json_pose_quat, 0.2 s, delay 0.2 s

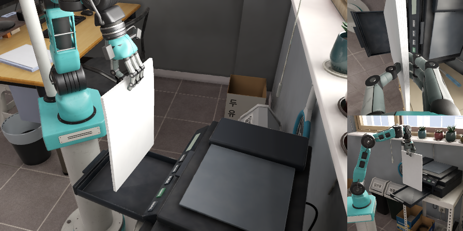R 152 -461 409, 17 -20 -97, 64 -72 26, 3, tips 0 -13 120, 19 5 123, 0 5 123, -19 5 123. Camera -21 -1130 795, 33 74 -59, 92 -40 0
{"arm": {"position": [0.152, -0.461, 0.409], "rotation": [0.123, 0.927, 0.350, 0.044], "gripper": 0.003, "thumb": [0.000, -0.013, 0.120], "index": [0.019, 0.005, 0.123], "middle": [0.000, 0.005, 0.123], "ring": [-0.019, 0.005, 0.123]}}

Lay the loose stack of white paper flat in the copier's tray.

{"arm": {"position": [0.149, -0.446, 0.374], "rotation": [0.056, 0.933, 0.354, 0.019], "gripper": 0.000, "thumb": [0.000, 0.004, 0.111], "index": [0.019, -0.007, 0.116], "middle": [0.000, -0.007, 0.117], "ring": [-0.019, -0.008, 0.116]}}
